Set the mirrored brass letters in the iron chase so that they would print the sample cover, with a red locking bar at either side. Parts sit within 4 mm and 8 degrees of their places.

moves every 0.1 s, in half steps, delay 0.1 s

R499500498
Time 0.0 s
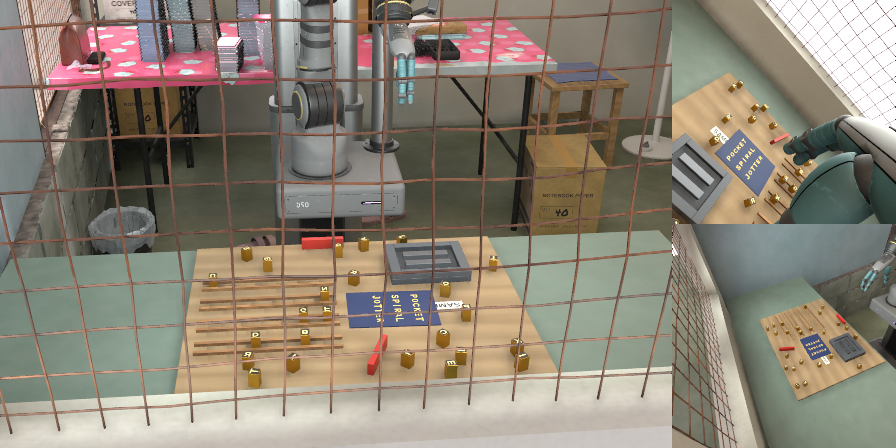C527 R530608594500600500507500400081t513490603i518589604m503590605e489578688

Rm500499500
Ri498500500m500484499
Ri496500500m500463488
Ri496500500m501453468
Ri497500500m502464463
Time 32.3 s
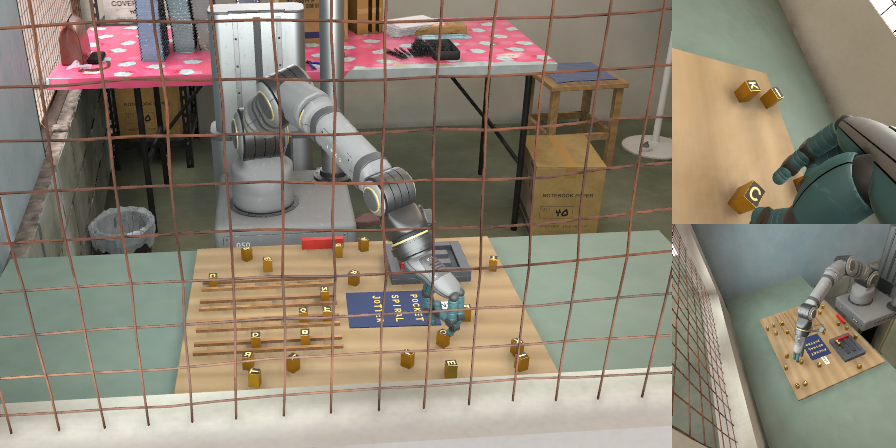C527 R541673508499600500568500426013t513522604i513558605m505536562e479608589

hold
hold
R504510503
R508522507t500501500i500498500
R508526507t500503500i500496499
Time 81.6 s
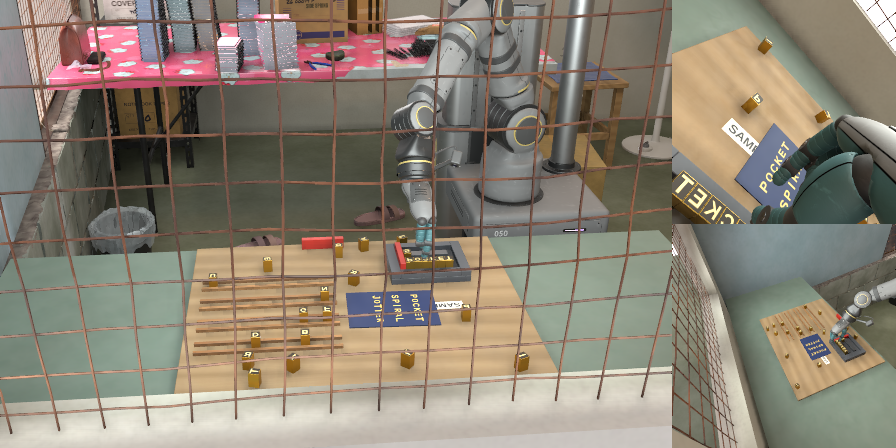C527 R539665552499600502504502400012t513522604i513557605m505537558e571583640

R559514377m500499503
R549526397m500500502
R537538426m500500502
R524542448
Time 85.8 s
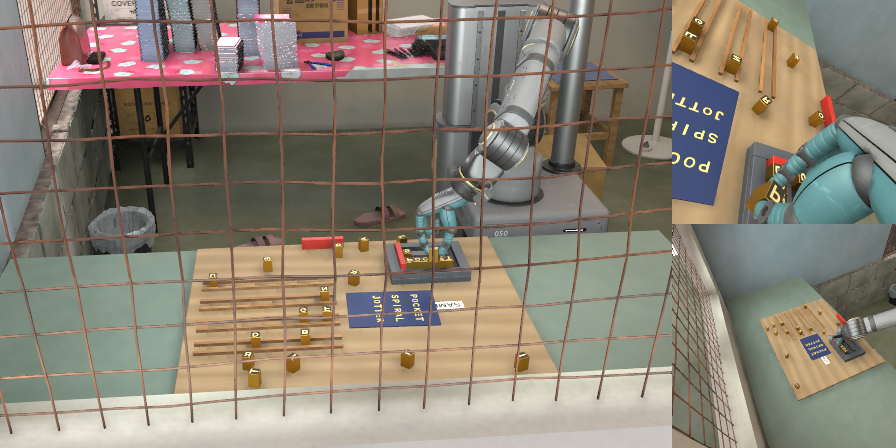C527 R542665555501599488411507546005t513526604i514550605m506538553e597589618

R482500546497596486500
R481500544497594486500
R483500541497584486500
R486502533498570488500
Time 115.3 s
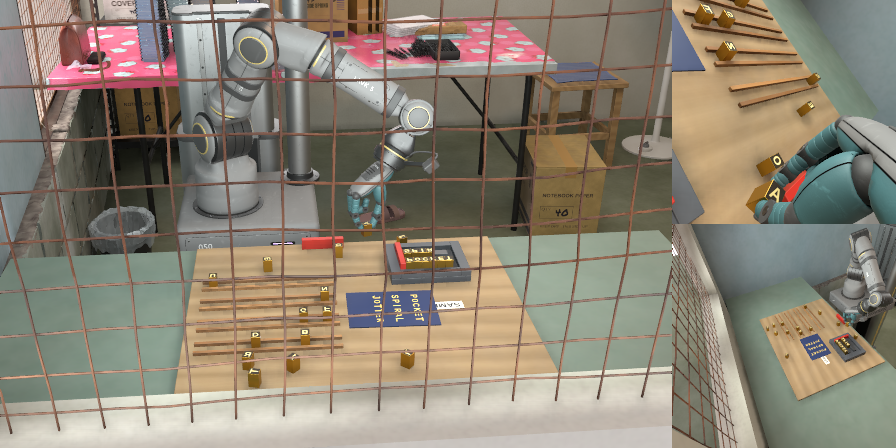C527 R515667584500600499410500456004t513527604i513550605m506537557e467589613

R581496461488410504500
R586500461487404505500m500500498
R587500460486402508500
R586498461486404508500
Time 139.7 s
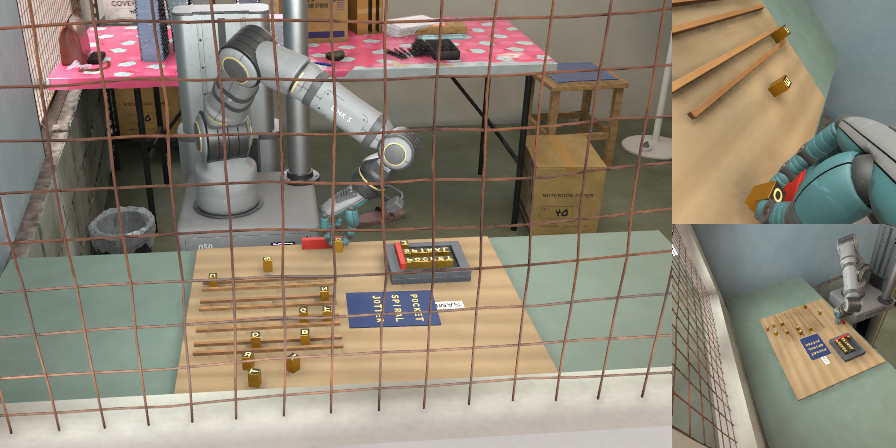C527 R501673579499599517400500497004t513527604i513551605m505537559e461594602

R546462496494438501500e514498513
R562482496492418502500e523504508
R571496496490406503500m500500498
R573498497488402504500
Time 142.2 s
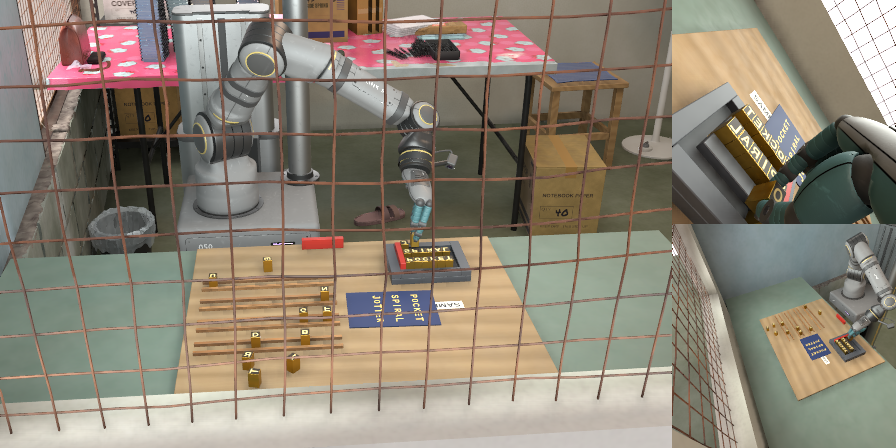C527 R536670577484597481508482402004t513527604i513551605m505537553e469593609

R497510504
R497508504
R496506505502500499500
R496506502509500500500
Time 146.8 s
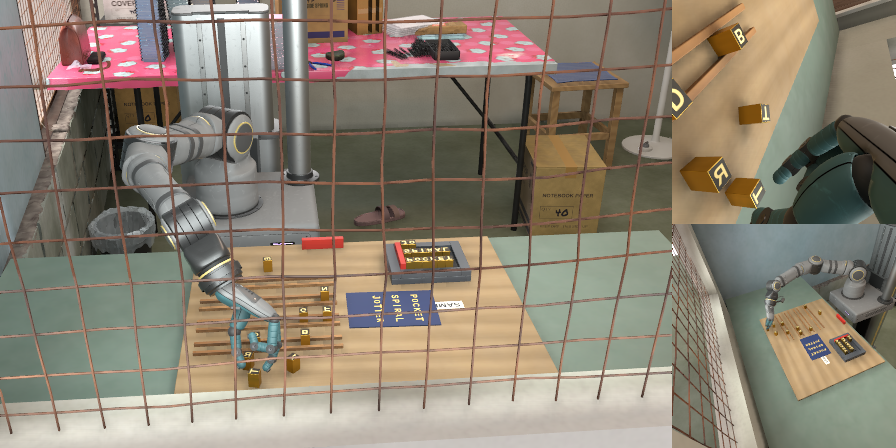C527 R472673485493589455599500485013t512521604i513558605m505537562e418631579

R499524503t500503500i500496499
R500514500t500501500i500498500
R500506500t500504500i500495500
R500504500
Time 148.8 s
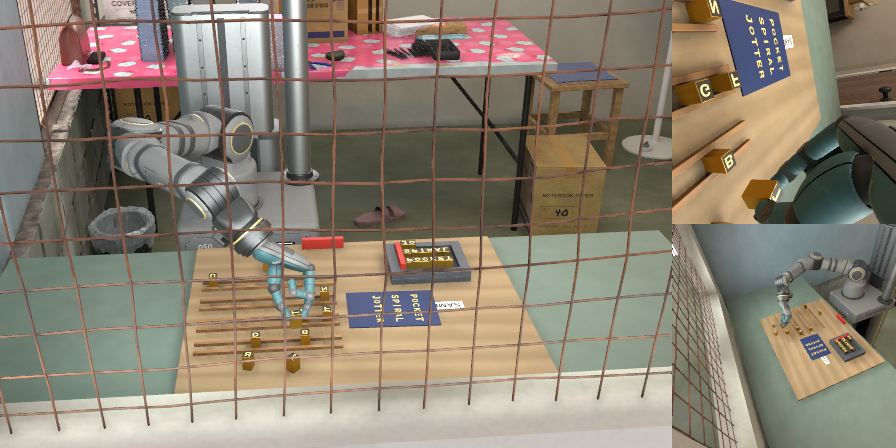C527 R488665507513587452596501528004t513527604i514550605m506537554e411629582

R587500624493428504500e519518485
R587500624493428504500
R587500624494430506500
R587500624494430506500
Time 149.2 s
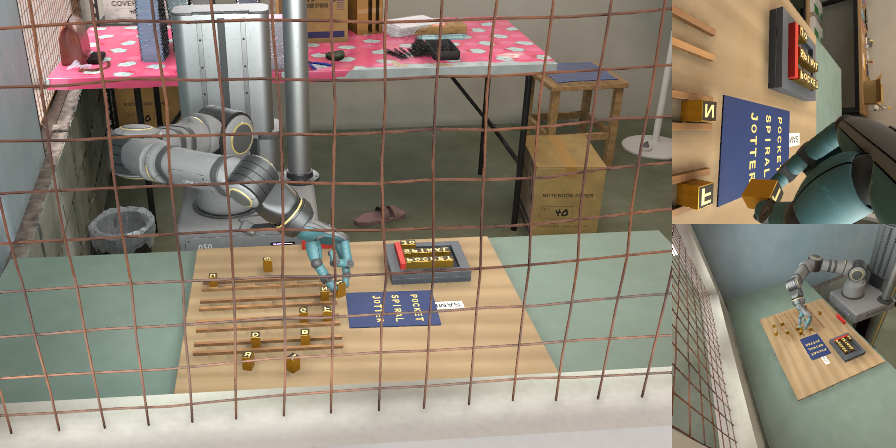C527 R504665529530585458575506566005t513527604i514550605m506538552e413631581

R587498624495430507500
R586498622495430507500
R588498621493430508500e588500478
R586500617493432508500e597500482
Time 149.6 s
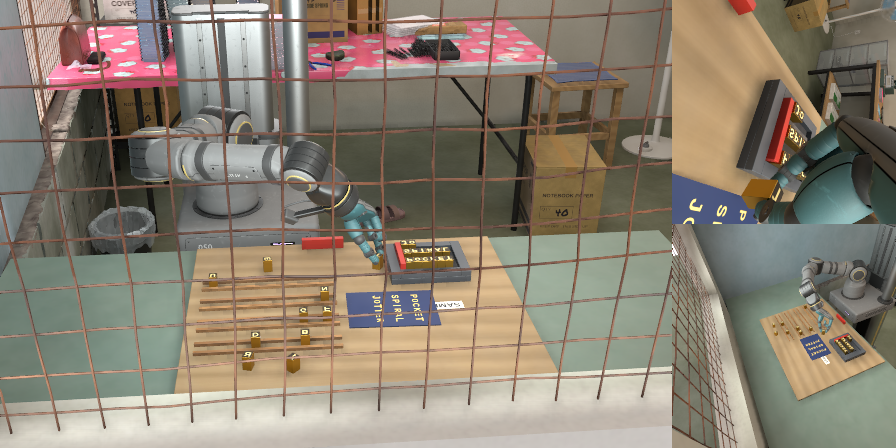C527 R520665551542586470541511591005t513527604i514550605m506538552e423631577

R577500606493438508500e598500488
R564500590495448507500
R547504566497462506500
R531508545497474504500
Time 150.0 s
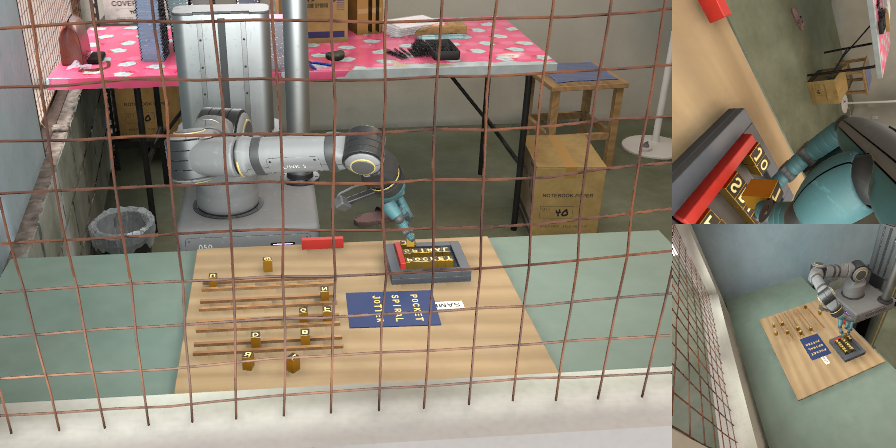C527 R534665571547587484503517599005t513527604i514550605m506538552e440630574

R514506522
R505502509
hold
hold
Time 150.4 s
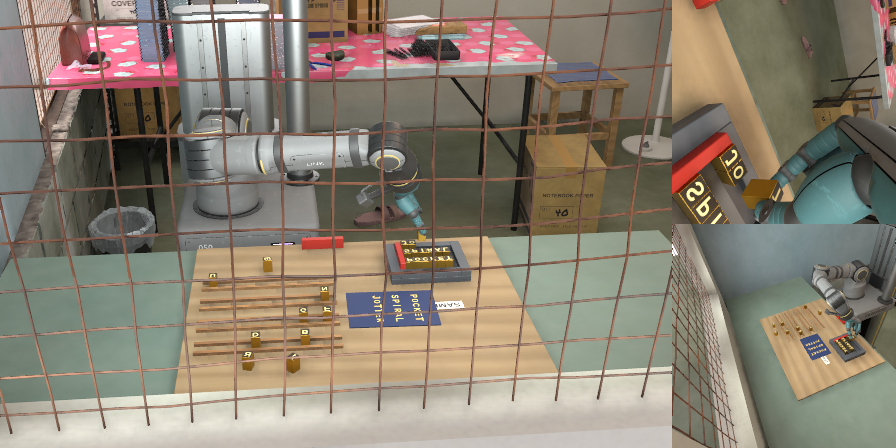C527 R538667577547588488491518598005t513527604i514550605m506538552e446630575

hold
R497502499
R498506501
R500510500502500499500
R500512500
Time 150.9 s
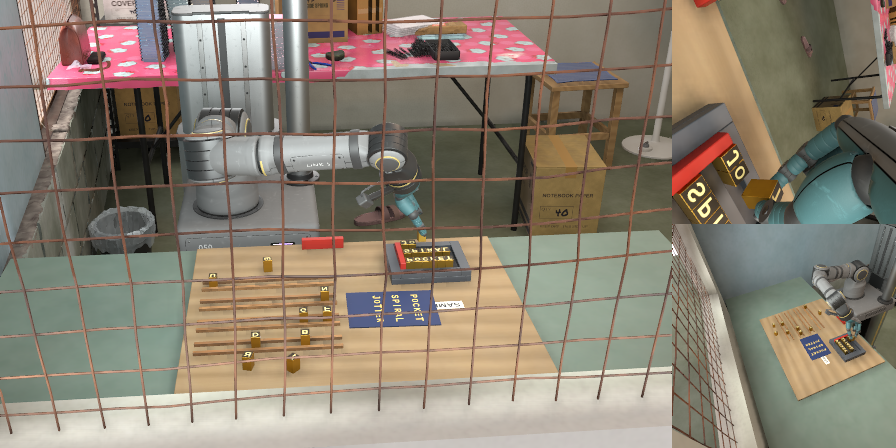C527 R539667577547588488491518598005t513527604i514550605m506538552e446631575

R499512498503500501500
R499512498
R497512499
R498512501
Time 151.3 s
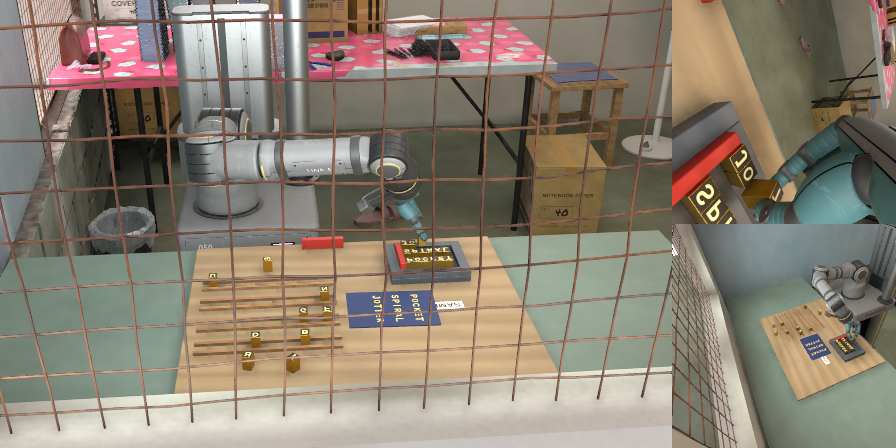C527 R539670577546588489491516598005t513527604i514550605m506538552e446632574

R499510503
R499508503
R498506505
R496506505504500500500
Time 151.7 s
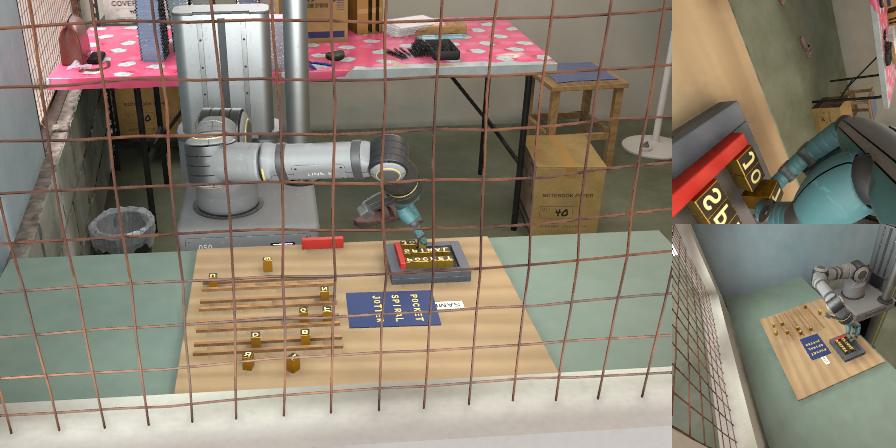C527 R539672578546588489491516598005t513527604i514550605m506538552e446632574

R496506500513500500500
R496508493522500502500
R494508489526500502500
R493508490523500501500t502510497i501491497
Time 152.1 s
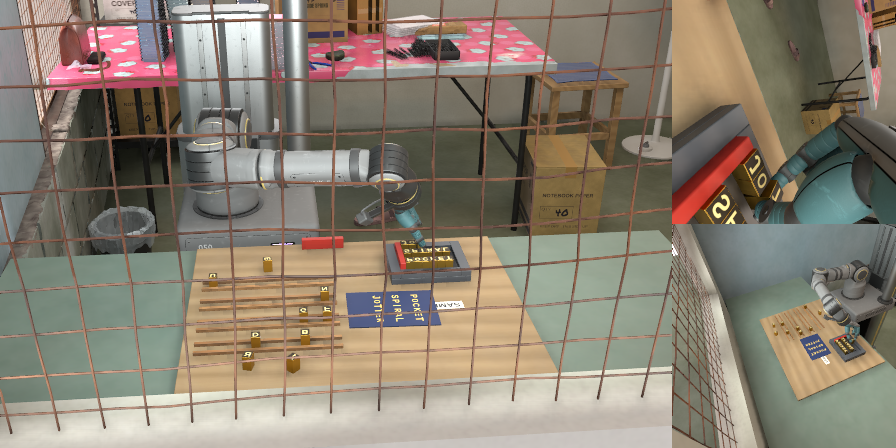C527 R538673578546589497491508599005t513527604i514550605m506538552e446635574

R494502492516500500500t501503499i500497499
R495500496507500501500t500499500i500501500
Rt500498500i500501500
R497498499t500498500i500501500
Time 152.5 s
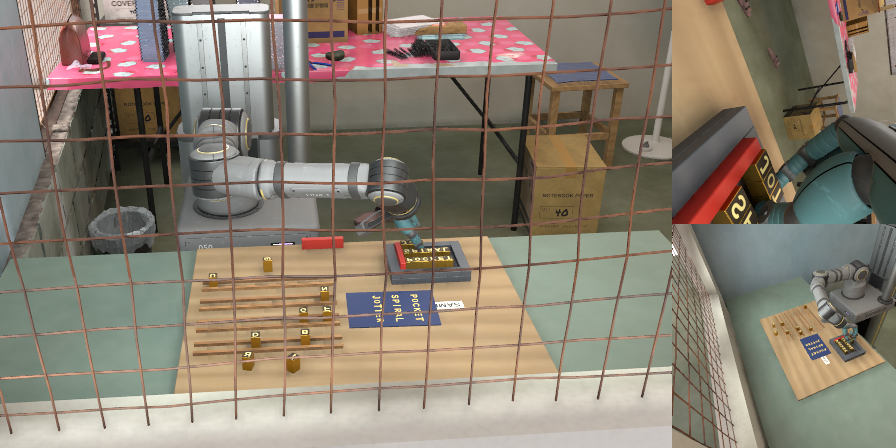C527 R538674577545589505491499600007t513526604i513552605m506538552e448638574

Rt500498500i500501500
Rt500497500
hold
hold
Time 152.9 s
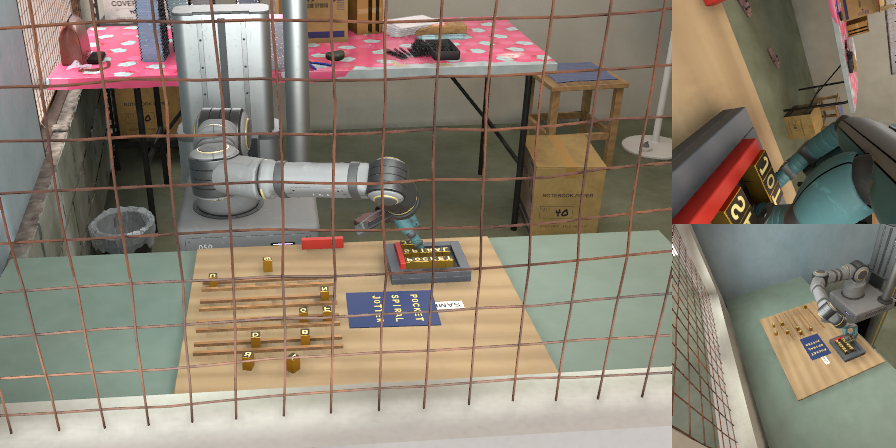C527 R538674577545589505491499600008t513525604i513553605m506538552e448638574

Rt500497501
hold
R497486499
R499466498t501497500
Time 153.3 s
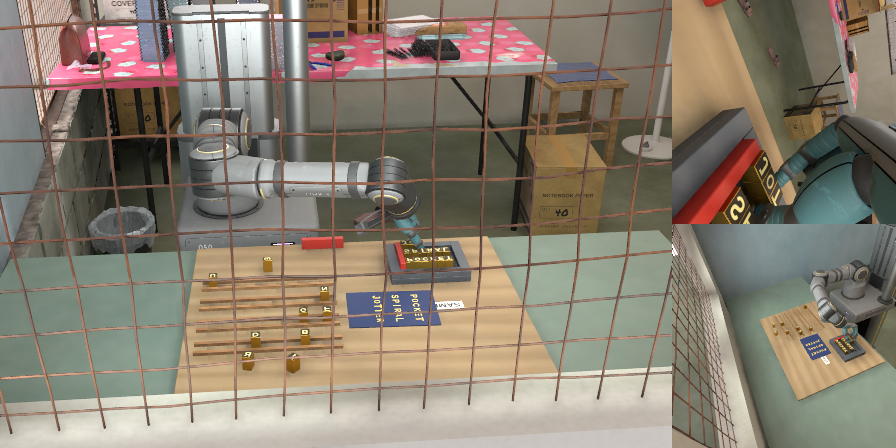C527 R538674577545589505491499600009t512524604i513553605m506538552e448638574

R493454490499512498500t501497500
R485452481498530496500t501500500e453484501
R469466464495556491500t500499500i500503500m500499504
R458482448495580487500i500504500m500498506
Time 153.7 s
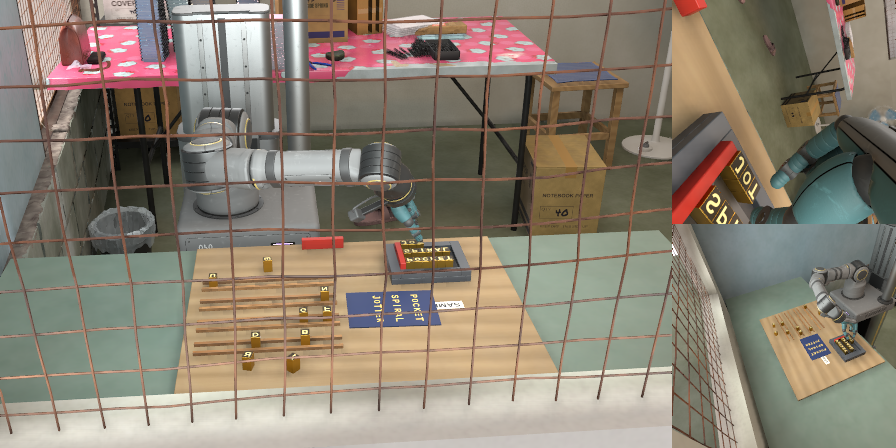C527 R536667574546589499502500600011t513522604i513554605m506538552e445635574

R450494436496594484500m500499507
R448498433498600483500m500500505
R450500432499600482500m500500504e385458548
R451500431500600479500e406438557
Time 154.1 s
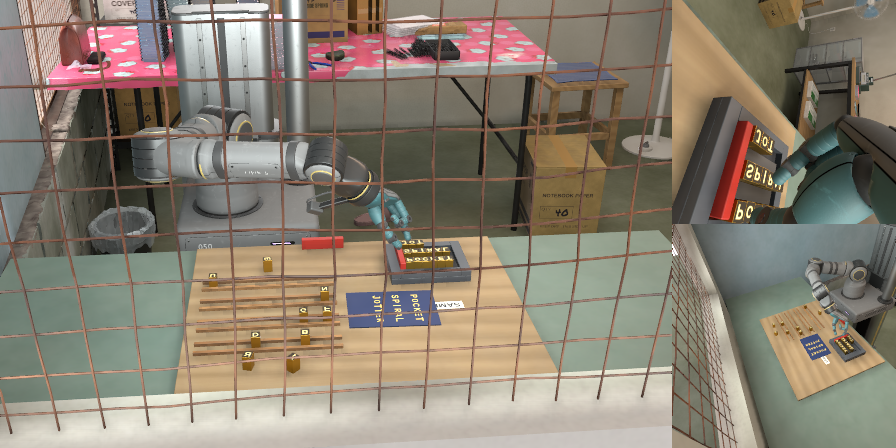C527 R528665562545584470555500583013t513521604i513557605m506536560e423631577

R454500432503598476500e436410566
R457498432503596476500e477366580
R461500439506588477500
R465500448507576480500
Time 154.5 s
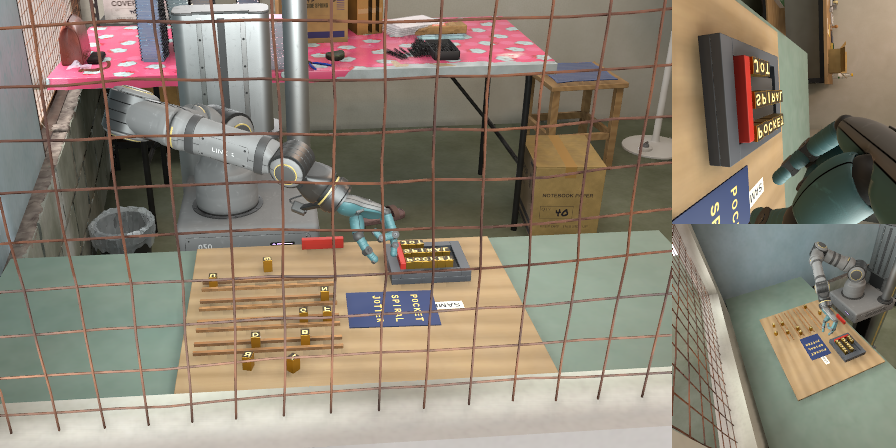C527 R520666549530580447592489537013t513521604i513557605m506536562e410616588

R471500454507566480500e631344609
R471496450507566480500e644386600
R463492436507578476500e638428583
R458486425510590472500e612460560
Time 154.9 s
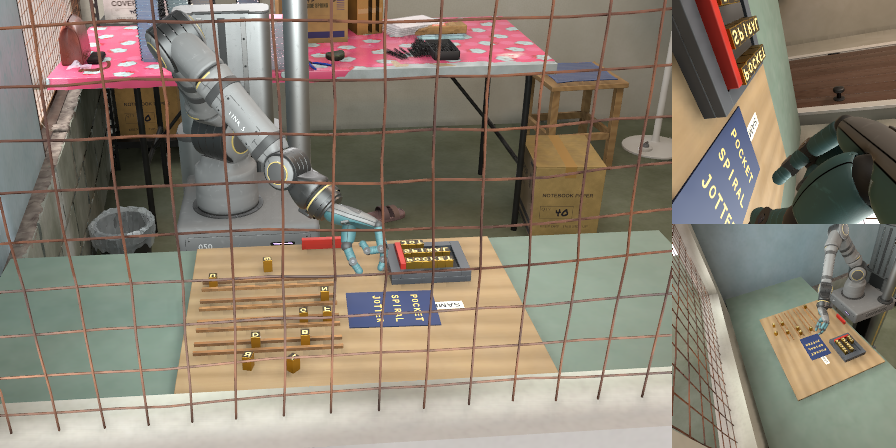C527 R514667541516580443597477496013t513521604i513557605m506536562e429589606

R453486421512598468500
R452490419514598467500
R451496422519598467500
R451498422520596466500
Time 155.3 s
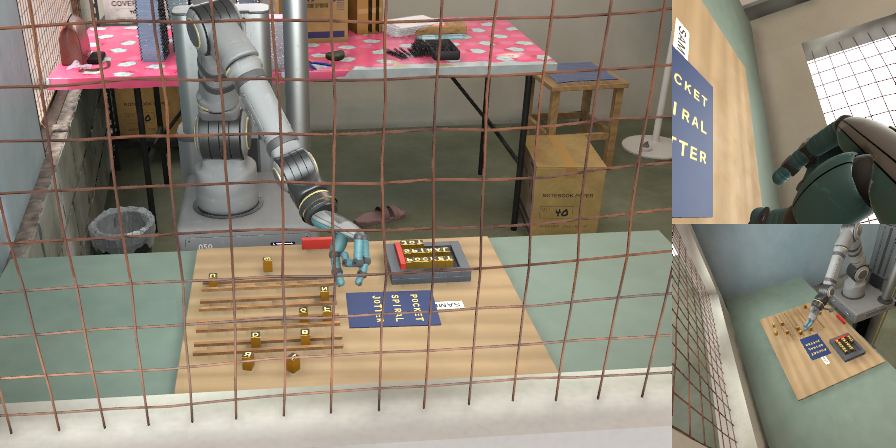C527 R505665527499583445572462442013t513521604i513557605m506536562e446584613

R452500424524594464500
R454502423526592463500e528528455
R454504423528590460500e517534443
R454504423530590459500
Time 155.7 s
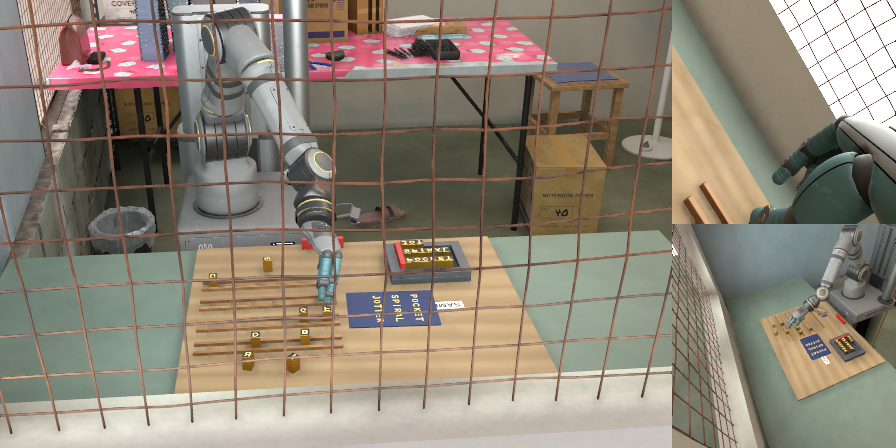C527 R496664513491591460519463409013t513521604i513557605m506536562e453587609

R451504422531588456500
R452508428532582458500
R456520435529572462500
R463532447526558468500
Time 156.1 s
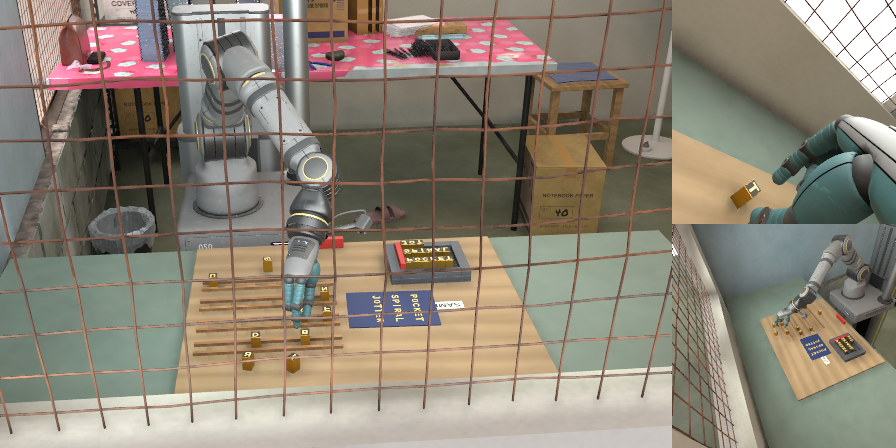C527 R487665501500598482462483409013t513521604i513557605m506536562e454595597

R475542461518542474500
R482538475509526484500
R492526489505514493500
R495510496501504497500
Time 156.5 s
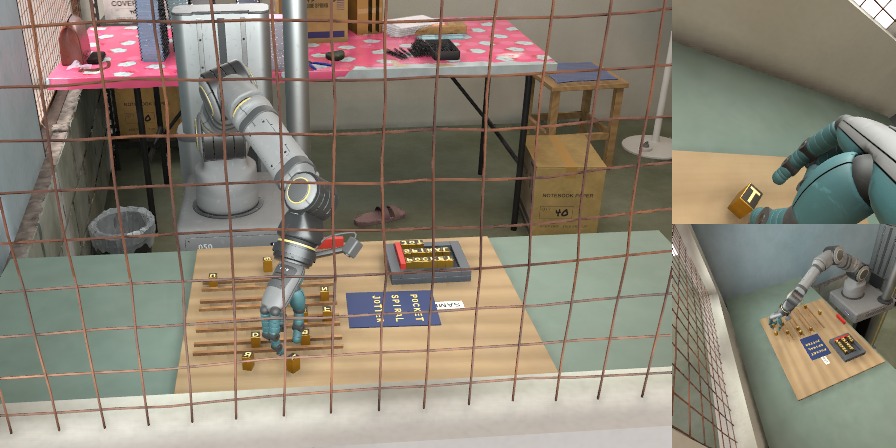C527 R484672494511599491440499420013t513521604i513557605m506536562e454605587

hold
hold
hold
R507512496500502500500
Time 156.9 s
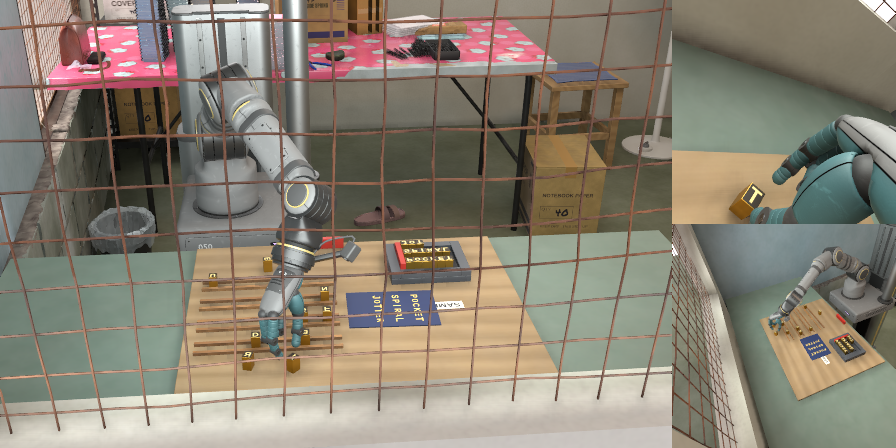C527 R483673494511599491439500421013t513521604i513557605m506536562e454606586

R512524493500504500500t499502500i499498500
R512524493t500504499i500496499
R505516497t500502500i500498500
Rt500504500i500495500
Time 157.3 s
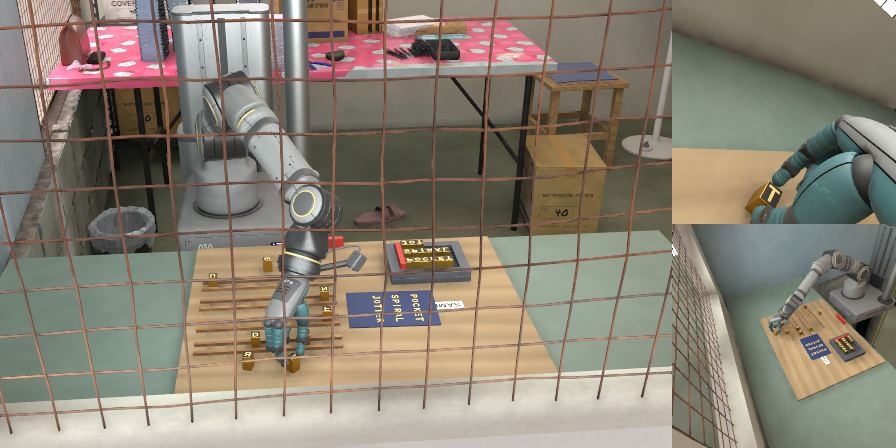C527 R485676493511599491438500422010t513523604i513555605m506536562e455609585

R497504499
Rt499503500i500495500
Ri501495500
Rt501504499i501495499
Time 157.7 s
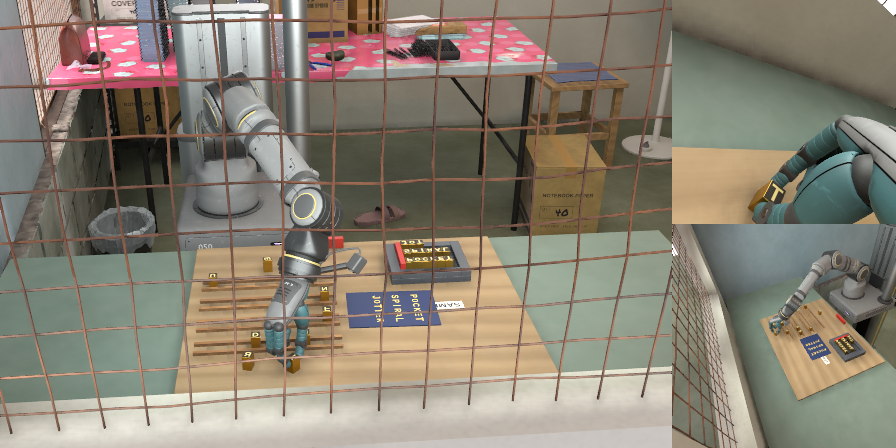C527 R485677493511599491438500422006t513525604i513552606m506536562e456610585

Rt501509498i501491497m500500498
R500498500t502514496i502488495m500500497
R500490500
R500468500t501514495i502487495m500500497
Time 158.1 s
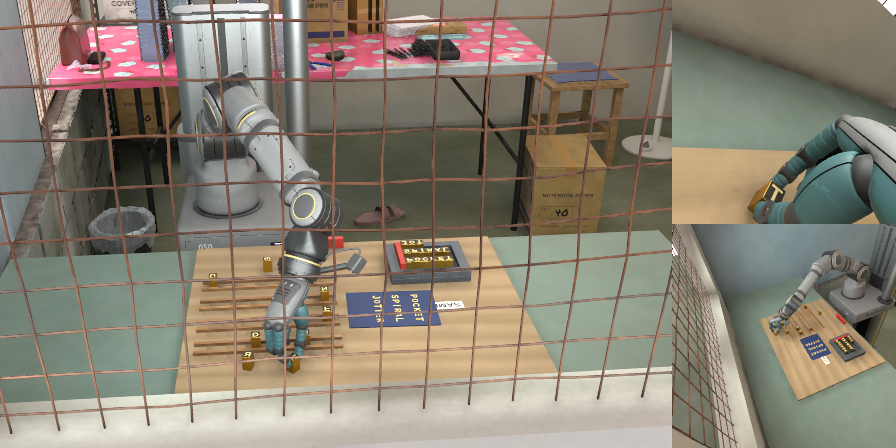C527 R485677493511599491438500422004t513526604i513550605m506536560e456610585

R500446504
R512436523497494499500t501514496m500500497
R530440547497488499500
R555462582496478500500
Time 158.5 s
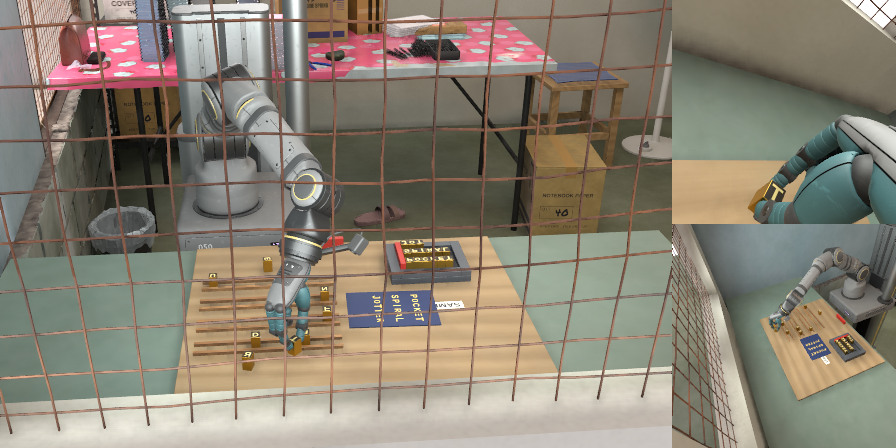C527 R487669495511599491439499421004t513527604i513550605m506536557e455607586

R573480606496472500500m500500498
R582494624494468501500
R585498629494468501500
R586500631494466501500m500501498
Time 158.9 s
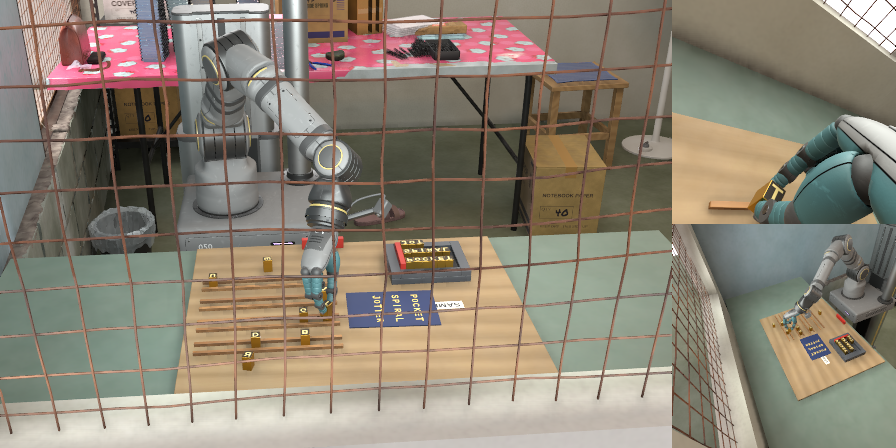C527 R499665514512599489453496412004t513527604i513550605m506536555e454595597

R585500629494466501500
R585500629494466501500
R585500629494466501500
R587500628492466502500
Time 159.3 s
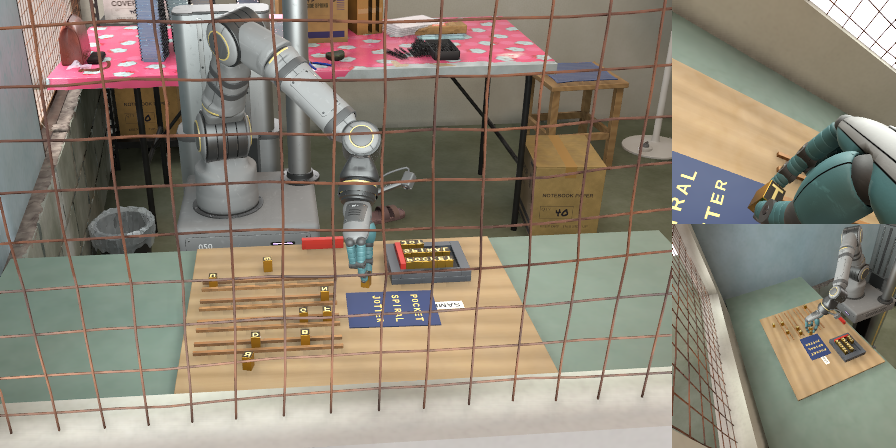C527 R515665537514598487472491404004t513527604i513550605m506537553e456587609

R586498626493468504500
R586498626493468504500
R585498625493468504500
R574500612495470503500
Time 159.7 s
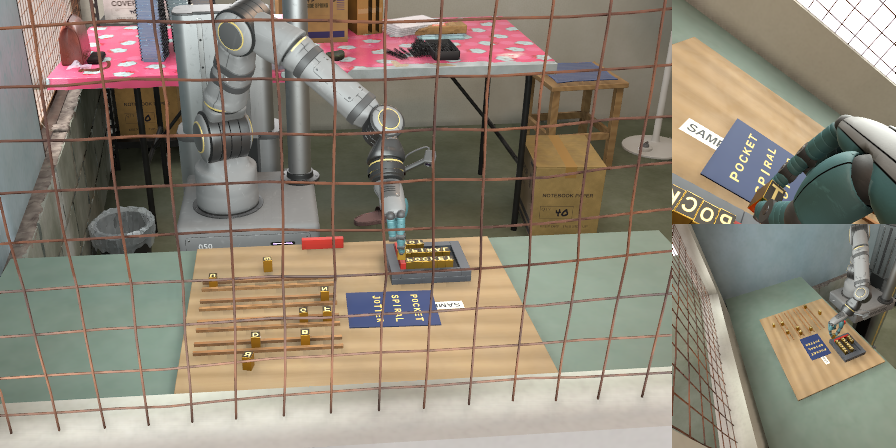C527 R530665559515598485492486401004t513527604i513550605m506537553e458585616

R562502594495474503500
R546506568496482502500
R531508545498488501500
R515506524500494500500
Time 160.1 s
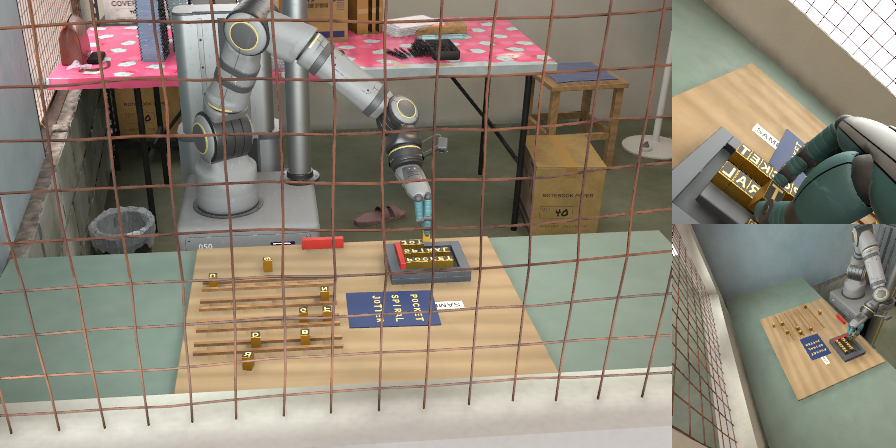C527 R541666575515597484507482402004t513527604i513550605m506537553e462585619

R505502509
hold
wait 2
R497502499
R496506497501500502500
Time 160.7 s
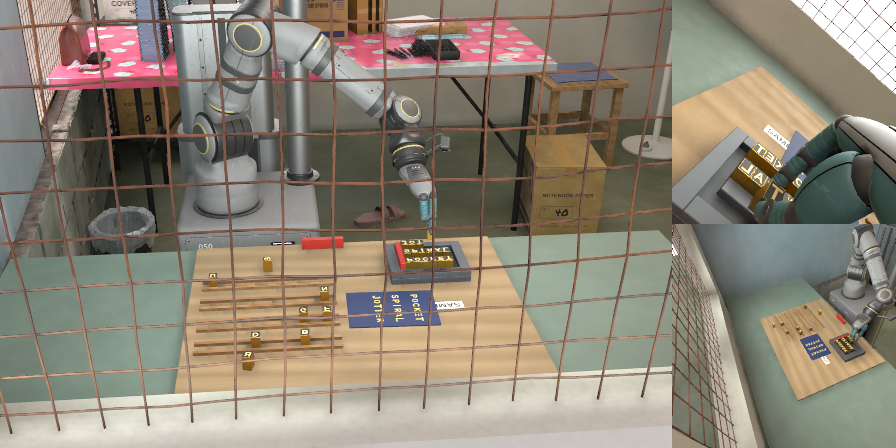C527 R543666577516597484509483402004t513527604i513550605m506537553e463585619

R496510497503502501500
R498512496503502501500
R498512496503502501500
R497512499503502501500t502514495
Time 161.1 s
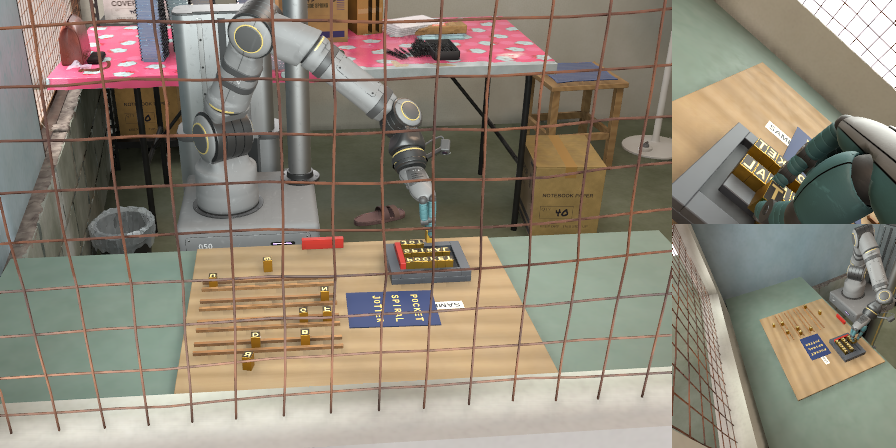C527 R542668577515598485508484402004t513527604i513550605m506537553e464586618

R497512499
R497512499
R498510501
R497508504
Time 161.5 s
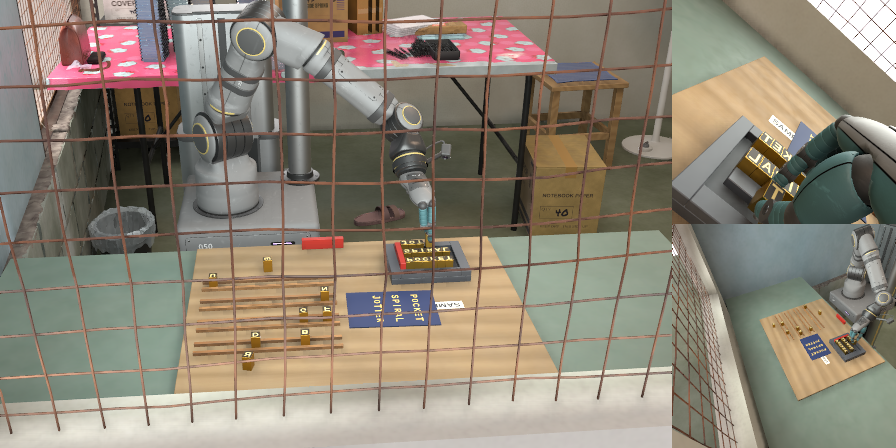C527 R542671577514598486507485401004t513527604i513550605m506537553e465587617

R497506504
R497506504503500501500
R497506499512500501500
R496508493520500503500
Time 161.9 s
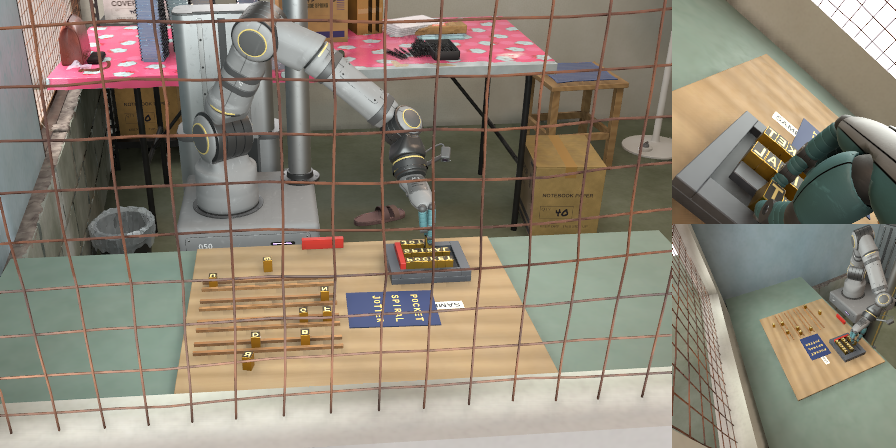C527 R542672578514598486507485401004t513527604i513550605m506537553e465587617

R493508490524500503500
R492508489524500503500t502512496i502488496
R493504490518500499500t501505499i501494499
R494500494511500499500t499500500i500501500
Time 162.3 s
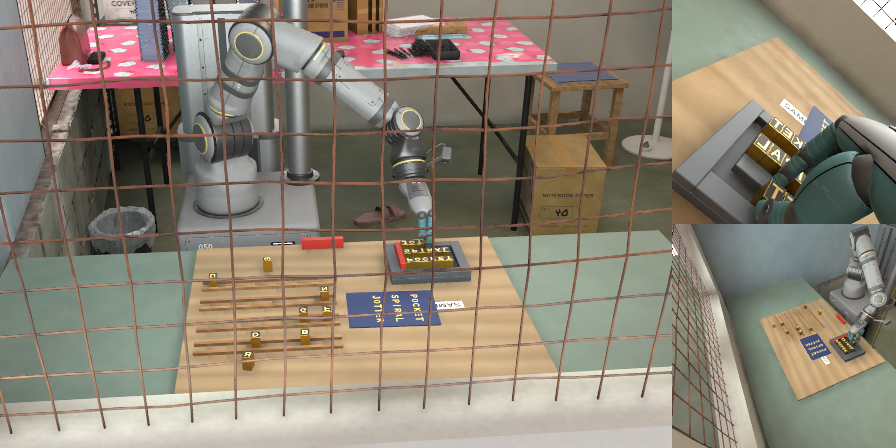C527 R541674577512599499507498400004t513527604i513550605m506537553e464588614

Rt500499500
R497498499t500499500i500502500
Rt500498500i500502500
Ri500502500
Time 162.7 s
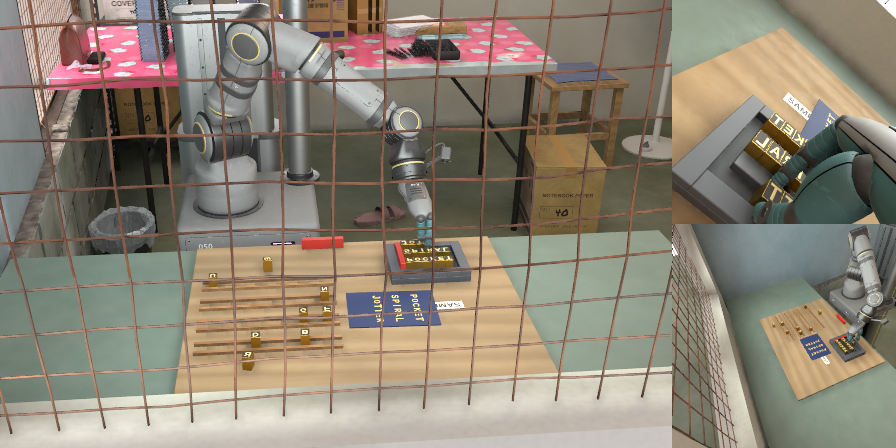C527 R541674577513599503508502400007t513525604i513552606m506537553e463588613

Ri500502500
Ri499503500
R499496498
R499482498i499503500
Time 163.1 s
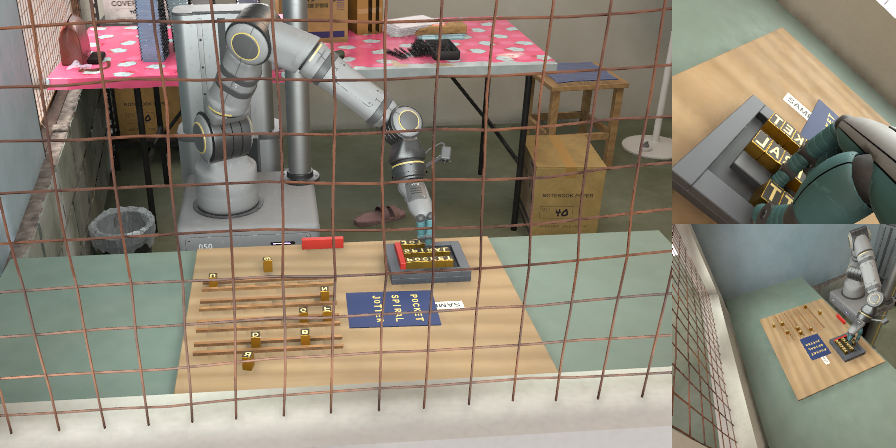C527 R541674577513599503508502400009t513524604i513553605m506537553e463588613

R495464498500502500500
R475454495500514500500
R446454493503530501500t500498500i500502500m500499503
R407468488505552502500m500499506
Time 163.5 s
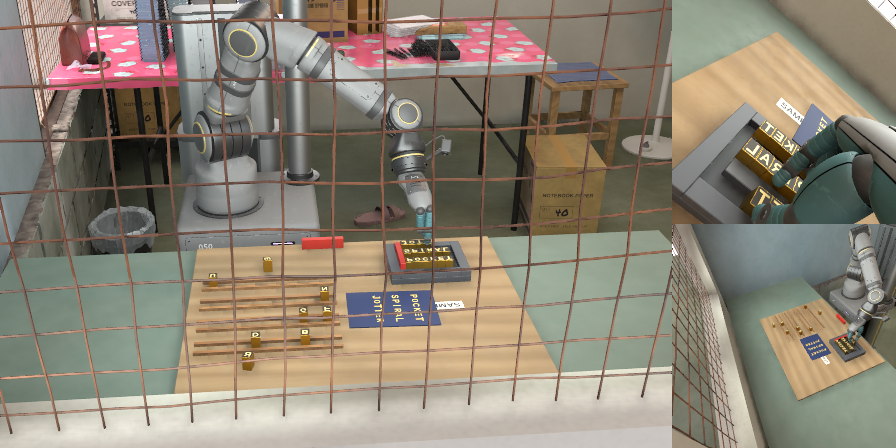C527 R540669577513599503505502400010t513524604i512556605m506537553e461586615

R373484484506572503500m499499507
R354494481506584506500m500500503
R346498480506588508500m500500502
R346500480507588510500m500500502
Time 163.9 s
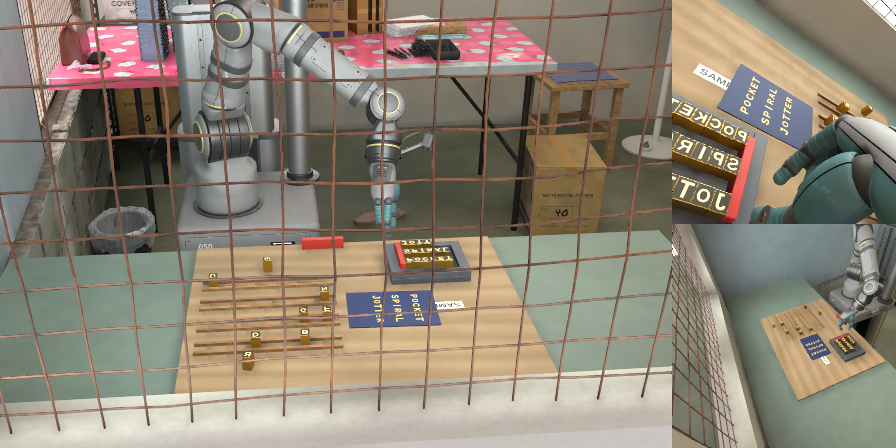C527 R521665574512599501468505405012t513522604i512558605m505536559e455582623

R345500481507590510500
R345500481506590511500m500500502
R347500482504588512500
R362512484504580512500m500501501
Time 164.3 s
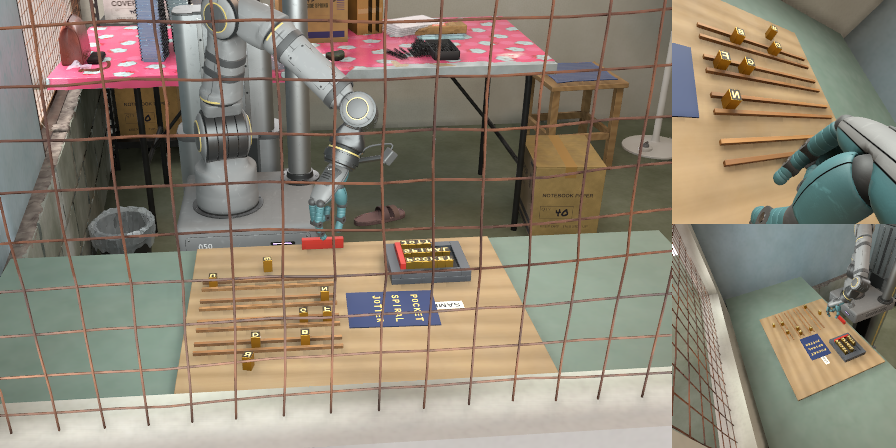C527 R494665571508600500424506435012t513522604i512558605m506536561e450580627

R383524486504568512500
R412538488503552510500
R439544492501536506500
R466532496
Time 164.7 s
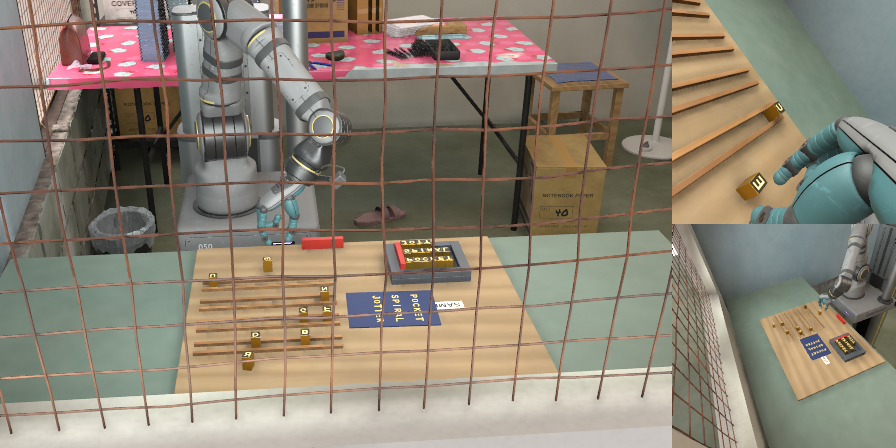C527 R473669568501600500404501474013t513522604i512558605m506537562e449580625

R485518497501508502500
hold
hold
hold
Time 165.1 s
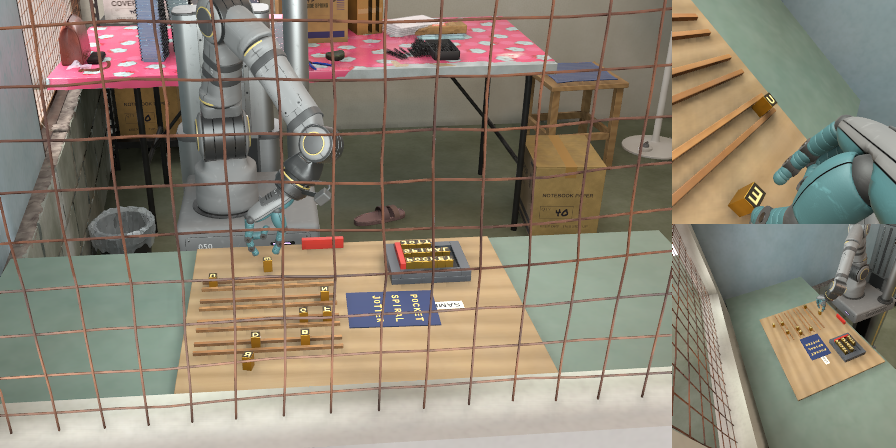C527 R469673568500600500402500482013t513522604i512558605m506537562e449581621

R502512495500498500500
R503524489i500499500
R503524489t500504499i501495499
R501516493t499502500i500498500
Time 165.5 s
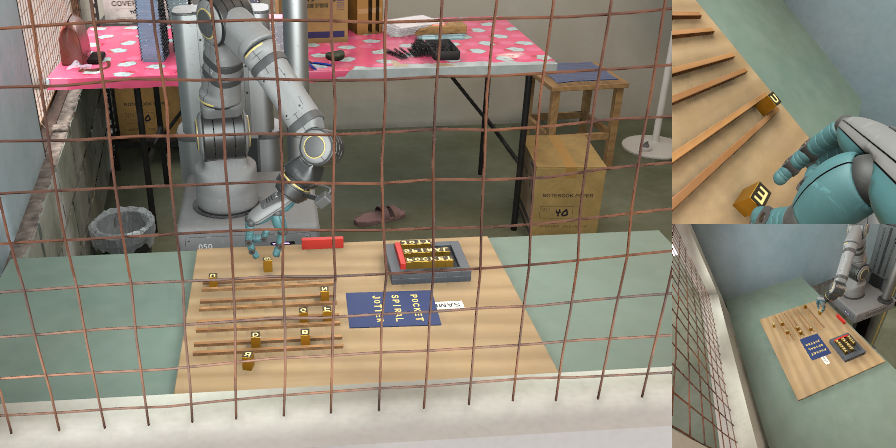C527 R469675567500600500402500481013t513522604i512558605m506537562e450582619

Rt499504500i500496500
R497504499i500497500
Rt500504500i500495500
Rt500504500i500496500
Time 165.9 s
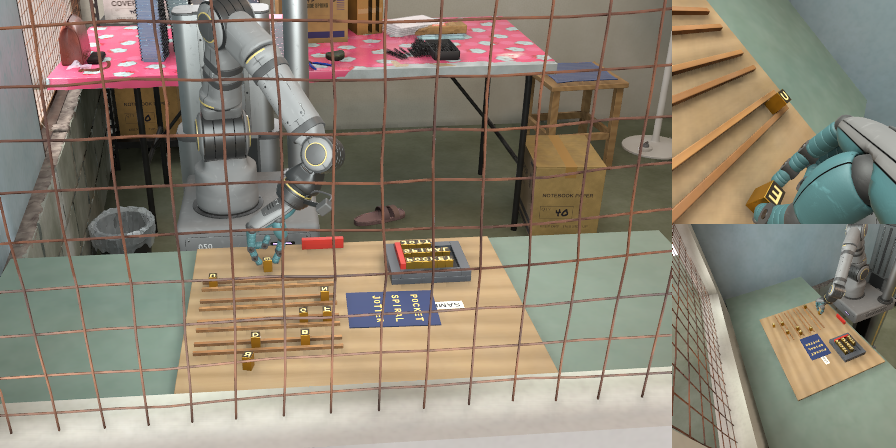C527 R469677566500600500402500481007t512525604i513553605m506537562e450582618

Rt500501500i500499500
Rt501506498i501494498m500500499
R499498498t501511496i502489496m500500497
R499490498t501513496i502488496
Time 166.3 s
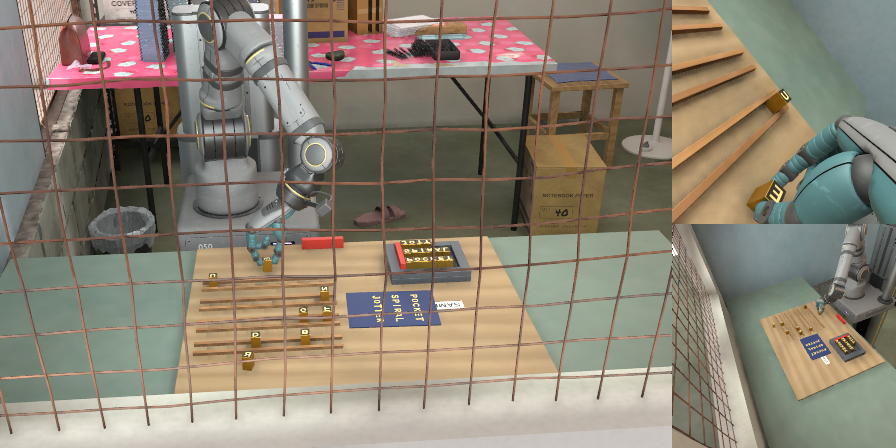C527 R469677566500600500402500481005t512527604i513551605m506537561e450582618

R500468500t501513496i502487496m500500497
R503446501500496500500m500500497
R527436504497484499500
R557444508496468500500m500500497
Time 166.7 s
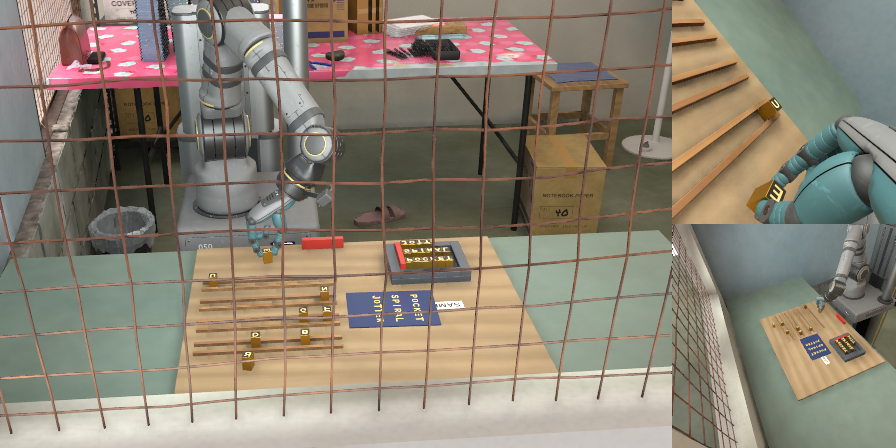C527 R470671566500600500402500480004t512527604i513551605m506537558e449581620

R601464514494446501500
R633482519492426502500
R653494522490416503500m500500498
R659500526490412503500
